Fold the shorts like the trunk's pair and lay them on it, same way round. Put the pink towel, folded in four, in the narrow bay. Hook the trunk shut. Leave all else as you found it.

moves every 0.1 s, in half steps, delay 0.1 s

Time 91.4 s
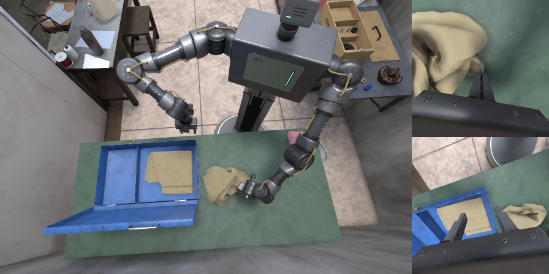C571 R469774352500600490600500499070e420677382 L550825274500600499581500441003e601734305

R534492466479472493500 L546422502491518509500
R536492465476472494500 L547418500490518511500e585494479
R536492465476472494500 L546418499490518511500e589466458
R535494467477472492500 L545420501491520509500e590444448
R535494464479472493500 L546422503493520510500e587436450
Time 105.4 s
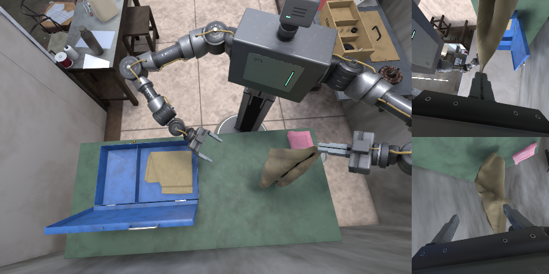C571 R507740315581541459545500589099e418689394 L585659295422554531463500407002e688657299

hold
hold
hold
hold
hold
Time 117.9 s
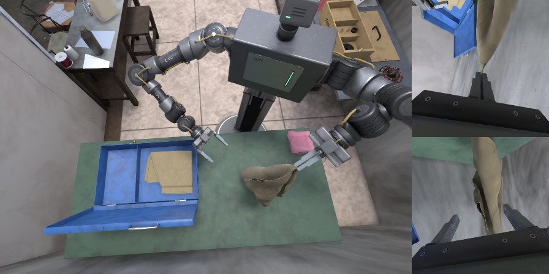C571 R511746313573522436566500575099e421705400 L565659279429554454554500416002e670637294

hold
hold
hold
hold
hold
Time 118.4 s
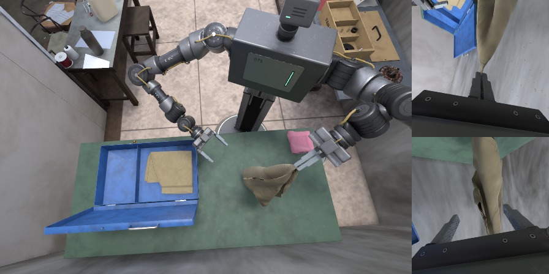C571 R511746313573522436566500575099e421705400 L565659279429554454554500416002e670637294

hold
hold
hold
hold
hold
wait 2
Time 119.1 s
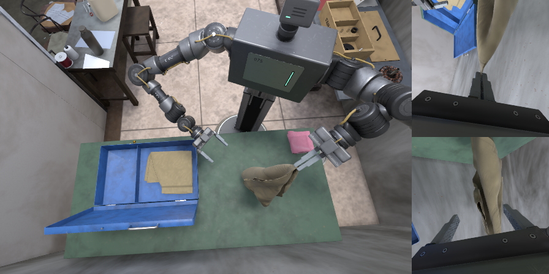C571 R511746313573522436566500575099e421705400 L565659279429554454554500416002e670637294

hold
hold
hold
hold
hold
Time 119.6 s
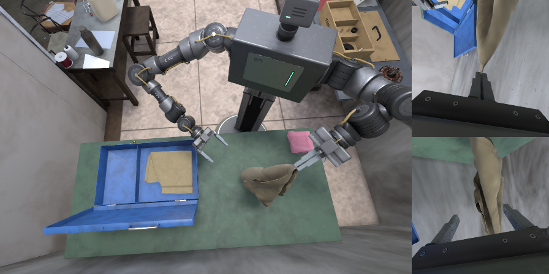C571 R511746313573522436566500575099e421705400 L565659279429554454554500416002e670637294

hold
hold
hold
hold
R523500478496502498460
R544498455496506495460
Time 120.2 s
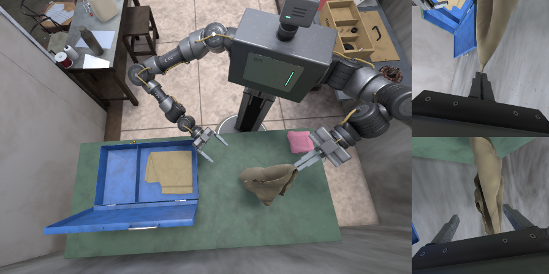C571 R511746313573522436566500575099e421705400 L565659279429554454554500416002e670637294

R557498442496508495460e535538437
R555496441496510495460e537534438
R555498443496510495470e540536440
R554498444494510495500e545540444
R554498444494508495500e548538446
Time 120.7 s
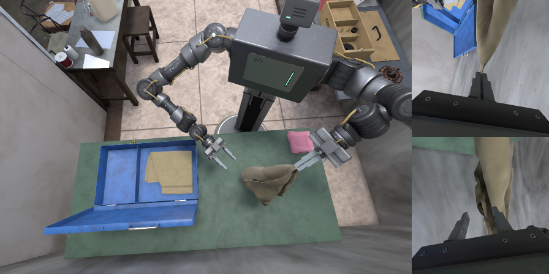C571 R525746299569516430571500570046e429713386 L566659279429554454554500416002e670637294

R549498449496508495500e548534451
R533498467e530520468
R514498487498504499500
hold
hold
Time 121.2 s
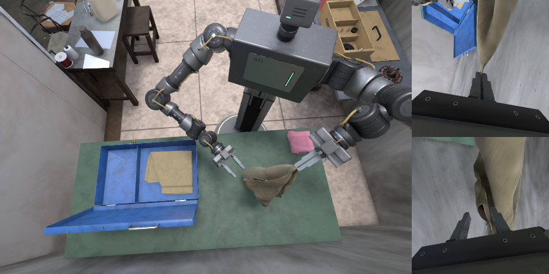C571 R534745290566512426574500567046e438720376 L566659279429554454554500416002e670637294

hold
hold
hold
hold
hold
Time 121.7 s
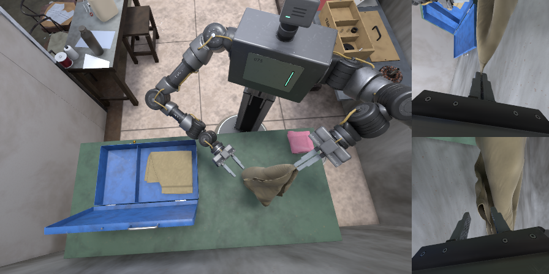C571 R533745290566512426575500567046e438720377 L565659279429554454554500416002e670637294

hold
hold
R500500500
hold
hold
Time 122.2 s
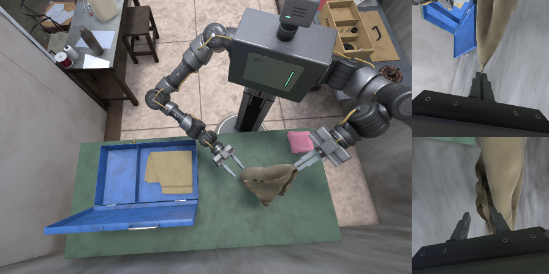C571 R533745290566512426575500567046e438720377 L565659279429554454554500416002e670637294

hold
hold
hold
hold
hold
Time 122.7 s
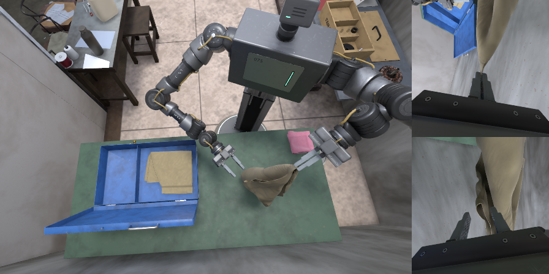C571 R533745290566512426575500567046e438720377 L565659279429554454554500416002e670637294

hold
hold
hold
hold
hold
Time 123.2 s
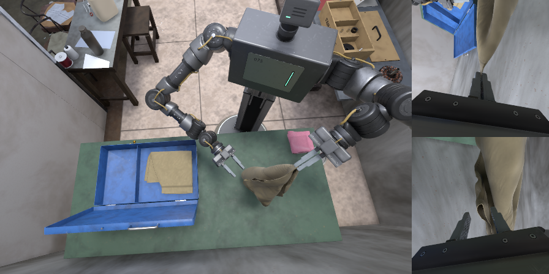C571 R533745290566512426575500567046e438720377 L565659279429554454554500416002e670637294

hold
hold
hold
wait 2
R514498487
R526498471499500497500
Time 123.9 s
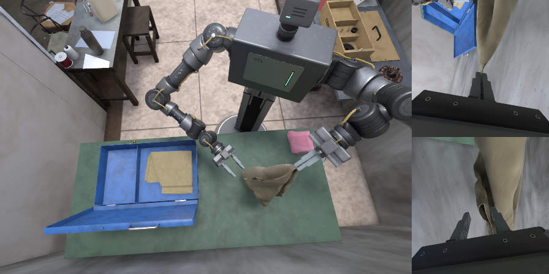C571 R533745290566512426575500567046e438720377 L565659279429554454554500416002e670637294

R535496462497500496500
R535498462
R535498464496500498500
R532498465496500498500
R534498466e535504464
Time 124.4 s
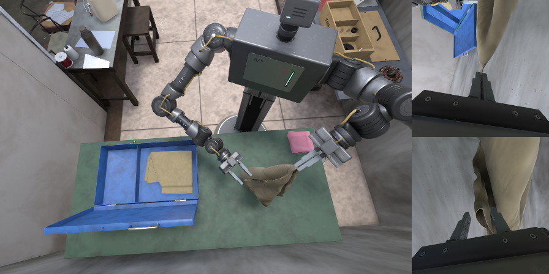C571 R542745280567509426574500567046e445723369 L566659279429554454554500416002e670637294

R533496467498500499500e534500466
R521496477498500499500e523500478
R507498490
hold
hold
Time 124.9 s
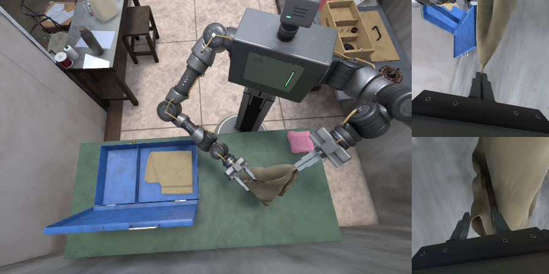C571 R547744275567507426574500567046e451724363 L566659279429554454554500416002e670637294

hold
hold
hold
hold
hold
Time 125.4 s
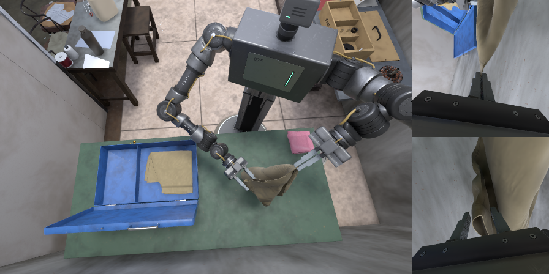C571 R547744275567507426574500567046e451724363 L565659279429554454554500416002e670637294

hold
hold
hold
hold
hold
hold
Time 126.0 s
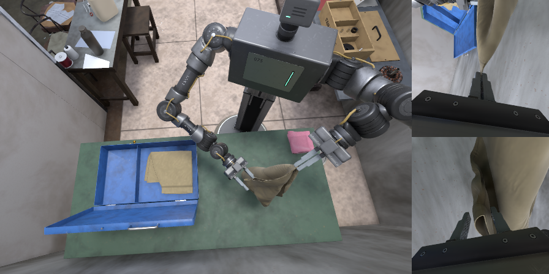C571 R547744275567507426574500567046e451724363 L565659279429554454554500416002e670637294

hold
R501500503500500500460
R501500503500500500460
R500500500500500500460
R500498500500500500460
R500498500500500500490
R499498502500500500493
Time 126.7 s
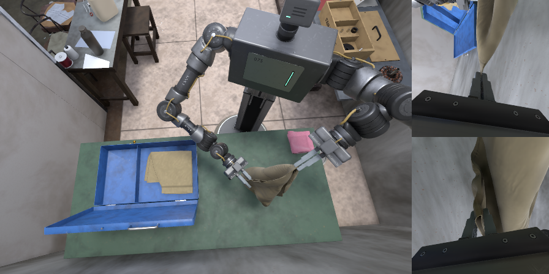C571 R547744275567508426574500567007e451724363 L565659279429554454554500416002e670637294

R499500502500500500495
hold
hold
hold
hold
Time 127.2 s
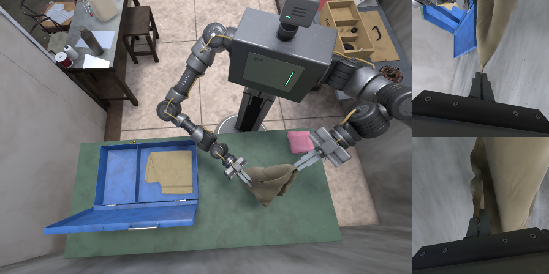C571 R547744275567508426574500567003e451724363 L565659279429554454554500416002e670637294

hold
hold
hold
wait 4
B500500502
B500500512
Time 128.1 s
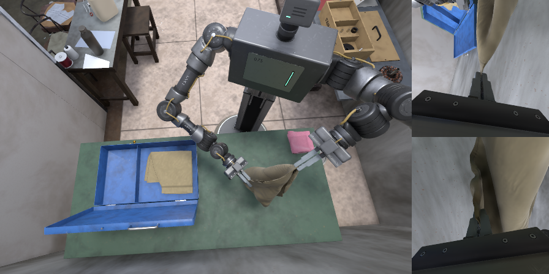C571 R547744275567508426574500567003e451724363 L565659279429554454554500416002e670637294

B500500528
R504498500 L504498500 B500500544
L509498500 B500500556
R509500500 L511498501 B500500564
R506500501 B500500569
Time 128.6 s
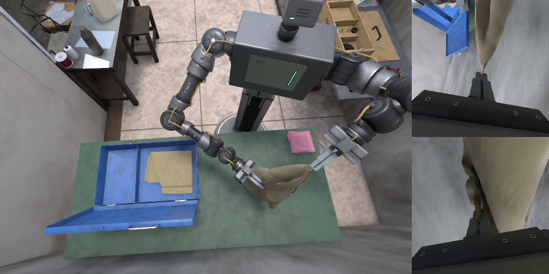C571 R563744273575507434566500575003e458724349 L581659279435554446564499423002e684637306

B500500568
B500500565
B500500557
B500500546
R496500500 B500500533
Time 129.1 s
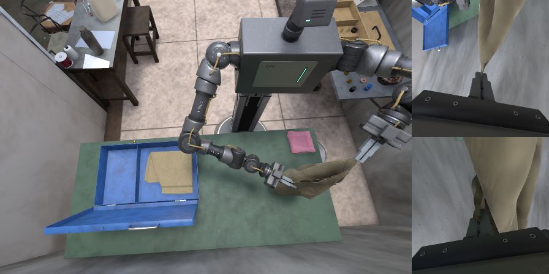C571 R599744274589508455545500589003e478724322 L614659285451554432581500441002e707637336

L496498500 B500500517
hold
R494500499 L492498498
L494498499
hold
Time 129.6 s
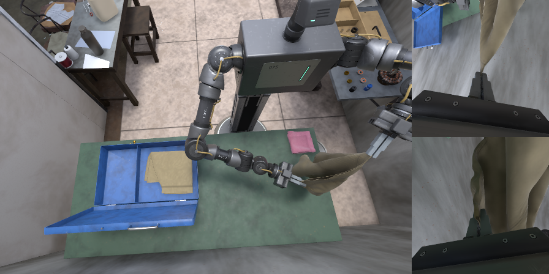C571 R607744276592508460540500592003e483724316 L622659287455554429584500446002e711637345

hold
hold
hold
hold
hold
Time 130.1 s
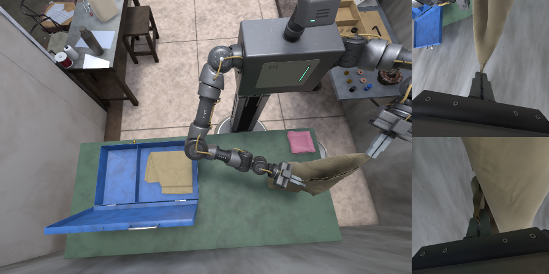C571 R607744276591508460540500592003e483724316 L622659287455554429584500446002e711637345

hold
hold
hold
hold
hold
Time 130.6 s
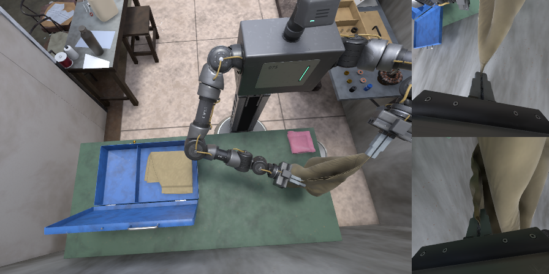C571 R607744276591508460540500592003e483724316 L622659287455554429584500446002e711637345

hold
hold
hold
hold
hold
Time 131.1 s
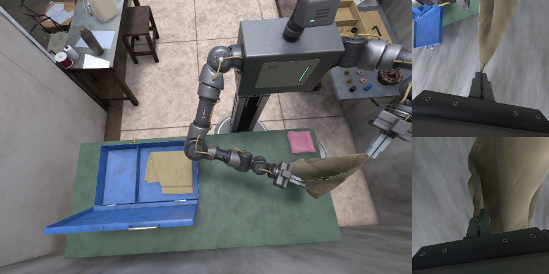C571 R607744276591508460540500592003e483724316 L622659287455554429584500446002e711637345

hold
hold
hold
hold
hold
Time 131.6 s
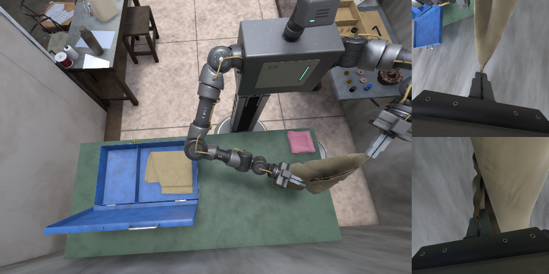C571 R607744276591508460540500592003e483724316 L622659287455554429584500446002e711637345

hold
hold
hold
hold
hold
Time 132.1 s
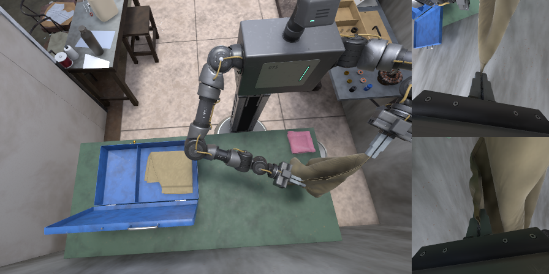C571 R607744276591508460540500592003e483724316 L622659287455554429584500446002e711637345

hold
hold
hold
hold
hold
